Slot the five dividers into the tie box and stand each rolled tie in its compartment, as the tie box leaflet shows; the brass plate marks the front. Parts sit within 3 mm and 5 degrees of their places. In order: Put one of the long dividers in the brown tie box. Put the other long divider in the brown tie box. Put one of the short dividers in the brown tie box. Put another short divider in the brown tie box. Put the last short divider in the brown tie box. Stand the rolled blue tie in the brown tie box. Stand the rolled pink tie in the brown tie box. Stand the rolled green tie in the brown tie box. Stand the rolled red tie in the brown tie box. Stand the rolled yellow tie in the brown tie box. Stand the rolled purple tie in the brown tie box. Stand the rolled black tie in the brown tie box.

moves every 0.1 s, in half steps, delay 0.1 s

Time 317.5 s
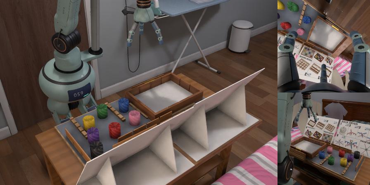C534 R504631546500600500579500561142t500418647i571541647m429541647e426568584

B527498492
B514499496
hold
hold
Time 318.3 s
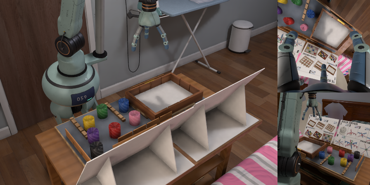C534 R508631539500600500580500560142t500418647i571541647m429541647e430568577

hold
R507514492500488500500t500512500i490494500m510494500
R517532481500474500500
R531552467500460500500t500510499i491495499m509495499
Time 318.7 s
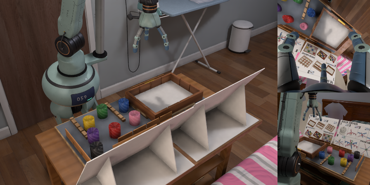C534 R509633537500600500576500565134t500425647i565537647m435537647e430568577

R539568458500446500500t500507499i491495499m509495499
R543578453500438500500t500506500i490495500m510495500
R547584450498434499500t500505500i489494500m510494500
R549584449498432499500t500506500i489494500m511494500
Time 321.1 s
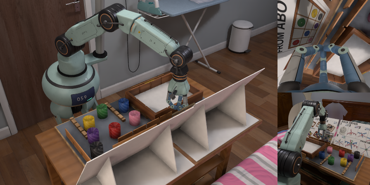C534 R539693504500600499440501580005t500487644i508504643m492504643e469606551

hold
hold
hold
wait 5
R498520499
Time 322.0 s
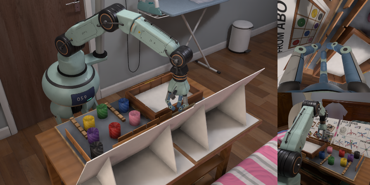C534 R539693504500600499440501580018t500483647i515508647m485508647e469606551

R497540501502500501500
R497546501
R497540501
R497532501
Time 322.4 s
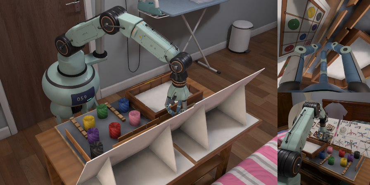C534 R539701505500600500440500580018t500483647i515508647m485508647e470609550

R500522500
R500512500
R500504500
hold
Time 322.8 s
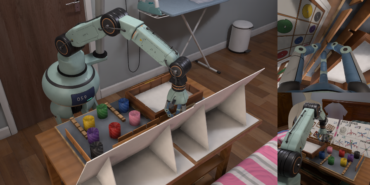C534 R539705505500600500440500580018t500483647i515508647m485508647e471610549

Rt500505500i495498500m505498500
hold
Rt500505500i495497500m505497500
Rt500505500i495497500m505497500
Rt500501500i495497500m505497500
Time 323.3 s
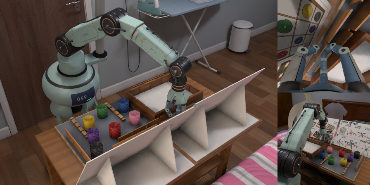C534 R539705505500600500440500580008t500488647i510506647m490506647e471610549

Rt500500499i499499499m506496499
R500500500t500508496i492494494m508494494
Rt500520489i480487484m520488484
Rt500529481i470482473m529482472
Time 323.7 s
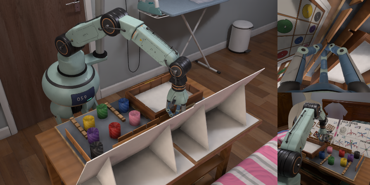C534 R539705505500600500440500580003t500488647i508505646m494504647e471610549

Rt500529480i468481470m531481469
hold
hold
hold
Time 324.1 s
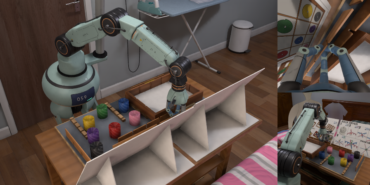C534 R539705505500600500440500580000t500491646i505504645m495504645e471610549

Rt500527481
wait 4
R500478500
R500454500
R500430500
R498416506
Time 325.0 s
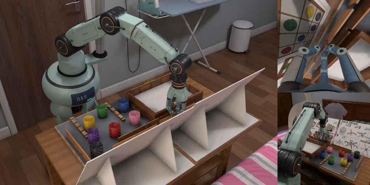C534 R539700505500600500440500580000t500491646i505504645m495504645e470608550

R484430533
R467454564
R454476587500498500500
R447494597
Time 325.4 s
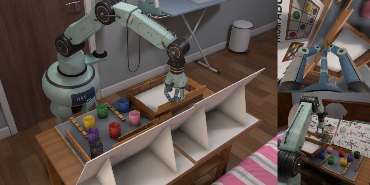C534 R534685514501600500440500580000t500491646i505504645m495504645e461592558

R450504596500500500500
R454510585500500500500
R472518551
R490522520
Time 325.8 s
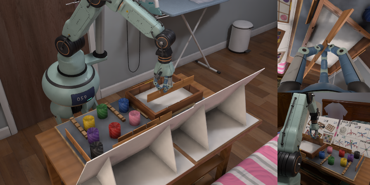C534 R524686532501600499440502580000t500491646i505504645m495504645e454583566

R498518504
hold
hold
hold
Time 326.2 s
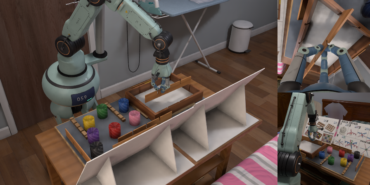C534 R523689535501600499440501580000t500491646i505504645m495504645e454583566

hold
hold
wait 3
R500508500498500499500
R502516501497500501500
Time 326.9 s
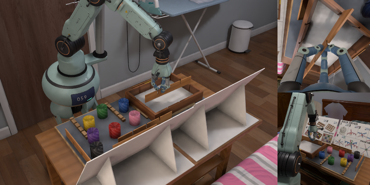C534 R523689535501600500440501580000t500491646i505504645m495504645e454583566

R502516501
R500512500
R500506500
R504502502
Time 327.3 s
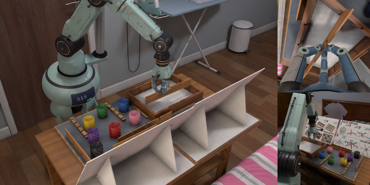C534 R523692535500600498440501580000t500491646i505504645m495504645e455584566

R504504502501500498500
R500508500502500496500
R498508499502500496500
R498508499503500499500
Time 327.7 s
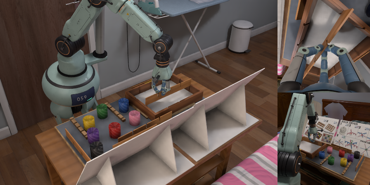C534 R523693535502600499440502580000t500491646i505504645m496504645e456584565

R498508499
R498508499500500500500
hold
hold
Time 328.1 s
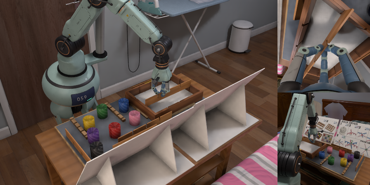C534 R523695535502600500440501580000t500491646i505504645m495504645e456584565

hold
R500514500
R500528500
R500532500
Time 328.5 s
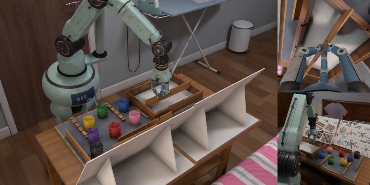C534 R523697535502600500440501580000t500491646i505504645m495504645e456585565

R500530500501500498500
R498524499
R498518499
R500510500
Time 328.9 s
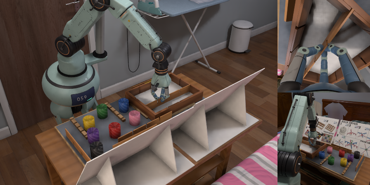C534 R523703535503600500440502580000t500491646i505504645m495504645e459587563

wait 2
Rt500521487i476485480m524485479
Rt500508496i491494494m509494494
Rt500499500i501500500m499500500
Rt500497500i502501500m498501500
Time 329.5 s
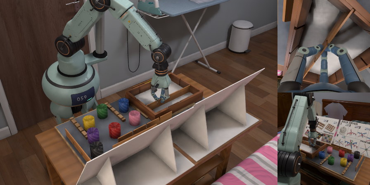C534 R523704535503600500440502580000t500490646i506505645m495505646e459588563

Rt500495500i504502500m496502500
Rt500494500i506502500m493503500
Rt500495500i506502501m493503500
Rt500498500m495502501
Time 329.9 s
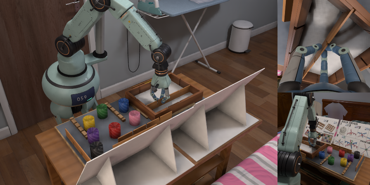C534 R523704535503600500440502580010t500485646i510507645m491507646e459588563

Ri503501501
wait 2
Rm499499500
R500496500
R500474500
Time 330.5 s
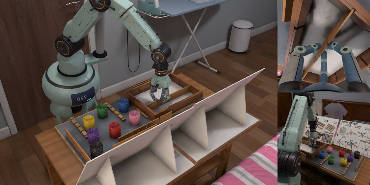C534 R523704535503600500440502580018t500483646i514508647m486509647e459588563

R498448499500502500500
R498430495500512500500
R498424488498526499500
R497450481499544497500
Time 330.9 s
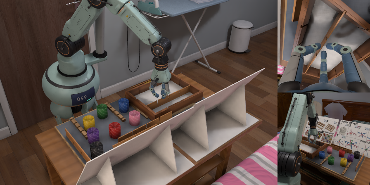C534 R523694534503600500443502582018t500483646i514508647m485508647e455584565

R493484475499558497500
R494498472498566495500
R494500474498566495500
R491500475498566495500
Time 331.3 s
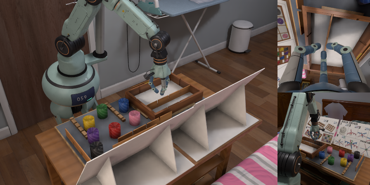C534 R522688529505600497480504598018t500483646i514508647m485508647e452581565

R494500474499566493500
R494498472499566491500
R492498471499566491500
R492500473501564492500
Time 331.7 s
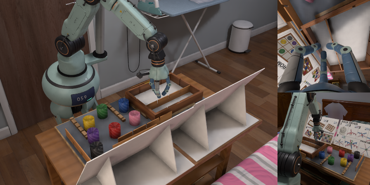C534 R520687522509599492536504593018t500483646i514508647m485508647e450581564

R494500474501566492500
R494500472500566489500
R494498472500566489500
R494498474503566488500
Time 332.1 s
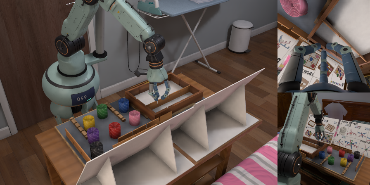C534 R519687517511599489572500569018t500483646i514508647m485508647e449581563

R494500474503564488500
R492500473503564488500
R492500473503564486500
R494500474503564486500
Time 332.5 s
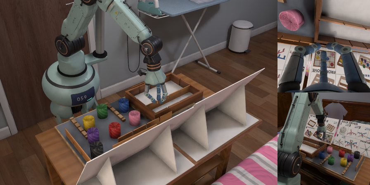C534 R517687511513598485596491526018t500483646i514508647m485508647e448581562

R494500474503566486500
R494500474504566484500
R492500473504564484500
R492498473505562483500
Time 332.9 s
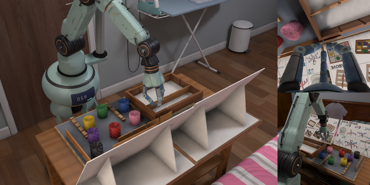C534 R516687505516597481595480476018t500483646i514508647m485508647e447581560

R493498475505558483500
R497500486504536491500
R500500496501512498500
hold
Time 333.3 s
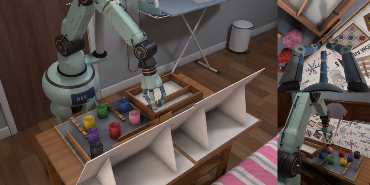C534 R515687499518596478575473440018t500483646i514508647m485508647e446581559

R500500500
R499500497501504498500
R498504488503524493500
R496508483505542489500
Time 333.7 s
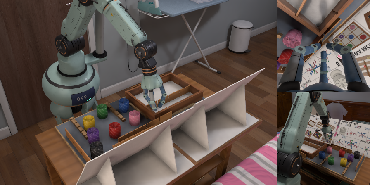C534 R515687499518596478574472439018t500483646i514508647m485508647e446581559

R495520485504532491500
R499528493
R500522500501504498500
hold
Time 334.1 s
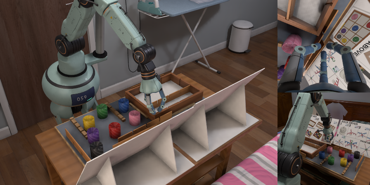C534 R514691496519595476558470424018t500483646i514508647m485508647e447582557

hold
hold
hold
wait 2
R502514496505500504500
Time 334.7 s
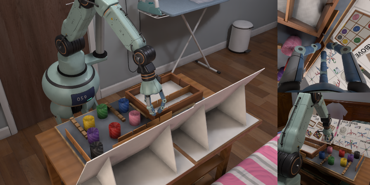C534 R514692497519595476557470424018t500483646i514508647m485508647e447583557

R502528494509498510500
R503538493514498512500
R503542493514500512500
R502536494510500508500
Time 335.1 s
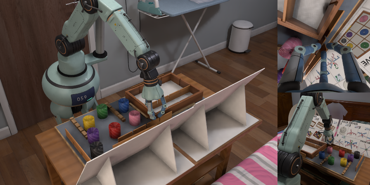C534 R514699495511598485560482422018t500483646i514508647m485508647e453590552

R502528496505500504500
R502522496
R501516498502500501500
R501510498
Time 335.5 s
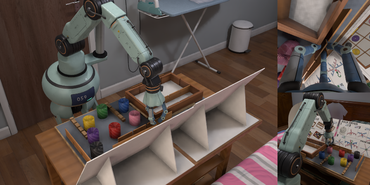C534 R515704495509599488560485422018t500483646i514508647m485508647e455593550

hold
hold
Rt500504500i496497500m505498500
hold
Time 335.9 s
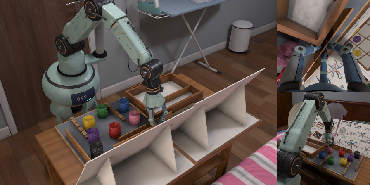C534 R515705495509599488560485421017t500484646i514508647m486508647e455594549

Rt500504501i495497500m505497500
Rt500504501i495497500m505497500
Rt500505500i495497500m505497500
Rt500500499i495497499m505497499
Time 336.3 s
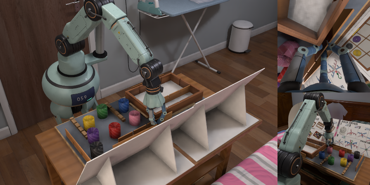C534 R515705495509599488560485421006t500488648i509505648m491505648e455594549

Rt500507497i493496496m507495496
Rt500518490i480488485m520488485
Rt500528482i471483473m529483473
Rt500529480i468481469m532481469
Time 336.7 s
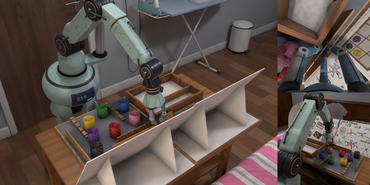C534 R515705495509599488560485421000t500490646i505504646m495504646e455594549

hold
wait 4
R500498500
hold
hold
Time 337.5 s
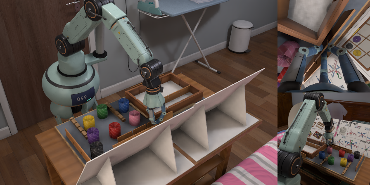C534 R515705495509599488560485421000t500490646i505504645m495504646e455594549

hold
R500476500
R501448503
R501420503
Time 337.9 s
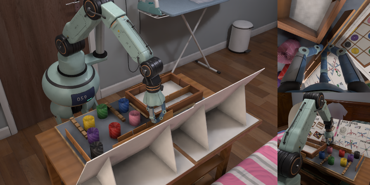C534 R515701495509599488560485421000t500490646i505504645m495504646e455593550

R503408510
R514432551503500503500
R526466595505500504500
R532490617507500505500
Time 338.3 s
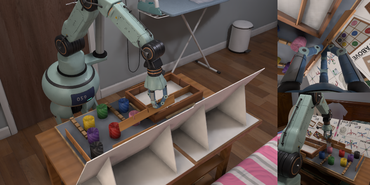C534 R517685503508599489560487421000t500490646i505504645m495504646e450585556

R532500621506500507500
R533502624507500505500
R533502624508500506500
R532502623508500506500
